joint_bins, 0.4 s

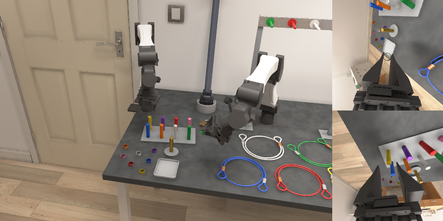R joints 17 -18 121 68 93 15, 240 -241 113, 18 0 -98, -4 100 -1, 44. L joints 20 34 66 60 45 29, 428 19 158, -3 -75 -66, -2 66 -75, 19. Camera 1351 49 797, -84 -16 -52, -19 98 0

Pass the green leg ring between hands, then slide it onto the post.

128 128 128 127 128 128 150 128 128 128 130 130 132 51
